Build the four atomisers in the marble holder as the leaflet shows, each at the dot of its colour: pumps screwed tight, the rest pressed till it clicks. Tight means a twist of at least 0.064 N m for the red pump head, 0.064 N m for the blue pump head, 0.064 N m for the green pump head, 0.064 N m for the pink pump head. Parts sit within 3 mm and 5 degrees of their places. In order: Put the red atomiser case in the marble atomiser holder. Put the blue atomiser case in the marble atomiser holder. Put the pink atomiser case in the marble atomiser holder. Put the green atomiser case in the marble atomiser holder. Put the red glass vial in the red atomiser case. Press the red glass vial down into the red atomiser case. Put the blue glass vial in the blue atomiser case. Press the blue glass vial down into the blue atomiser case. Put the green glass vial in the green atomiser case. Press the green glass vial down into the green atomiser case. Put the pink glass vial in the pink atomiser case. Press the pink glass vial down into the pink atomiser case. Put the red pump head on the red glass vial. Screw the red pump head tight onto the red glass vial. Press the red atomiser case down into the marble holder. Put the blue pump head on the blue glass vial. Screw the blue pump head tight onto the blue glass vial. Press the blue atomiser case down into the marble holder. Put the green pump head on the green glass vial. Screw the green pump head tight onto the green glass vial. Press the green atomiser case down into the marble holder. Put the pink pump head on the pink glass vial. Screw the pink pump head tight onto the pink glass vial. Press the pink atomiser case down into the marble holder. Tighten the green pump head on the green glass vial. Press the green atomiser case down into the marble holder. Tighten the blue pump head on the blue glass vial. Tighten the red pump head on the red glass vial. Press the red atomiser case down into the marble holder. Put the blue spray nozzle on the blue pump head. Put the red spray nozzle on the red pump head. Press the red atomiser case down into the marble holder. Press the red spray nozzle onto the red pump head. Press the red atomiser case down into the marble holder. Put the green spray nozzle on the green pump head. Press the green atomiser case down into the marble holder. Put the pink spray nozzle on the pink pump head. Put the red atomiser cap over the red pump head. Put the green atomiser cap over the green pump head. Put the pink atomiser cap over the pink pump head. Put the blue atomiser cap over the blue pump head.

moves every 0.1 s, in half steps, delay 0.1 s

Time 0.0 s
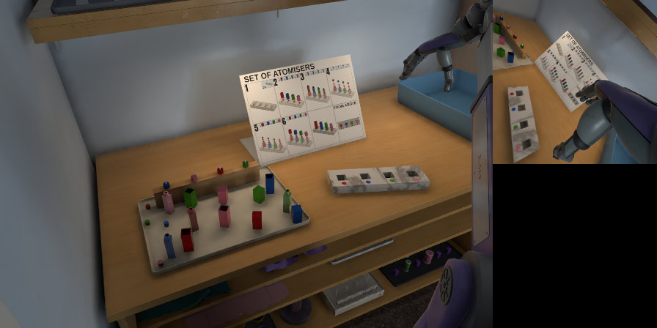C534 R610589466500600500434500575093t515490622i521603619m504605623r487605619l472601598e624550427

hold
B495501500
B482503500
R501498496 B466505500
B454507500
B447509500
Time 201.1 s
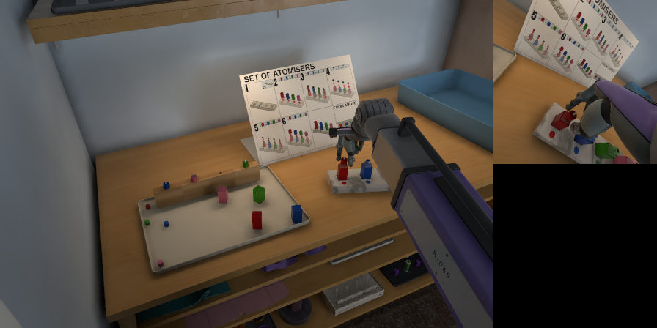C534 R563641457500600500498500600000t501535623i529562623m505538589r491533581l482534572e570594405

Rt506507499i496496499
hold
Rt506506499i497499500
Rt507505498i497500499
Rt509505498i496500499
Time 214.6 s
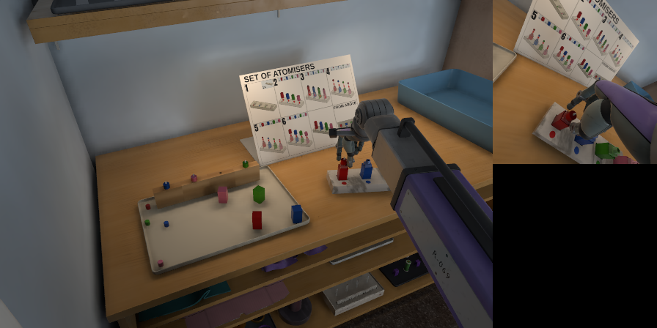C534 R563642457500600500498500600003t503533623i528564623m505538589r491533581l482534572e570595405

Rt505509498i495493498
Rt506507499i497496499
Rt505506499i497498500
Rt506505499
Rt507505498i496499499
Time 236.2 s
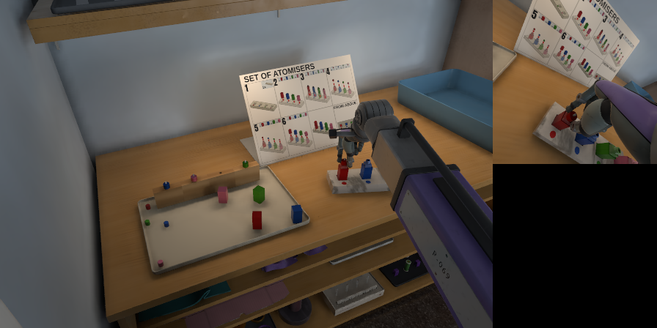C534 R563642457500600500498500600000t503536624i526557622m505539590r491533581l482534572e570595405

Rt505506499
Ri498499500
hold
Rt505506499
Rt506506498
Ri499498499
hold
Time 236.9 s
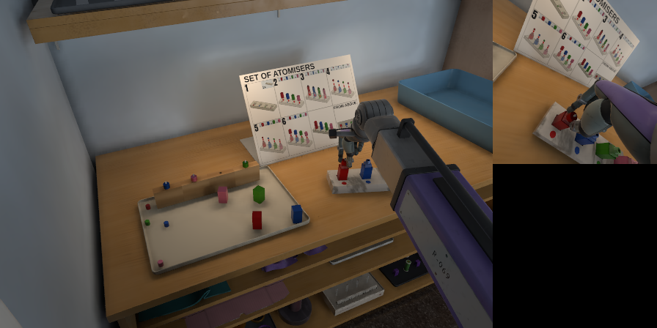C534 R563642457500600500498500600000t504536623i524557622m505539590r491533581l482534572e570595405

Rt502502499i500502500
Rt499499500i501504501
Rt498498500i503505501
Ri503503500
Rt497500500i503501500
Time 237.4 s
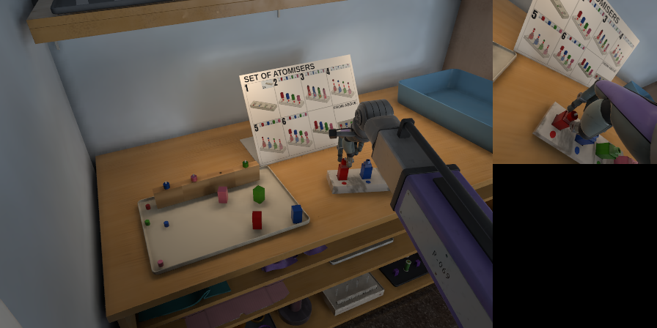C534 R563642457500600500498500600000t504535623i525562623m505538589r491533581l482534572e570595405

Rt497502500i503499500
Rt497503500i503498500
Rt499504499i501497499
Rt502506499i498495499
Rt505508499i495494499
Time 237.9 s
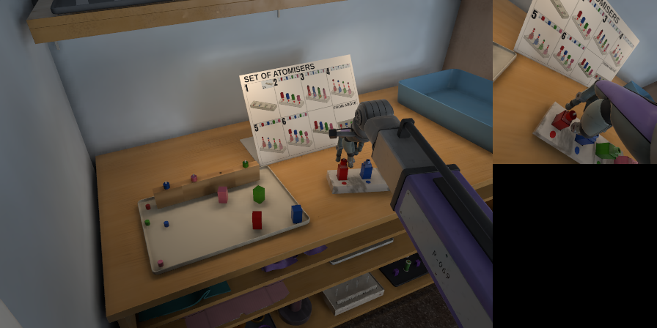C534 R563642457500600500498500600000t501534623i530561622m505538590r491533581l482534572e570595405

Rt506509499i495494499
Rt506507499i497497499
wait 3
Rt505506499
hold
Ri499499500
hold
hold
Rt503506499
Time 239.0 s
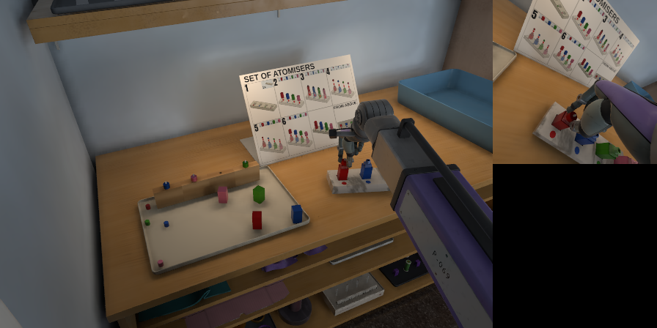C534 R563642457500600500498500600000t504536623i525557622m505539590r491533581l482534572e570595405

Rt500502499i502502500
Rt498499499i504505500
Ri503506500
Rt502497500i498506500
Rt507496500i492506500
Rt511495500i489505500
Rt499500500i501500500
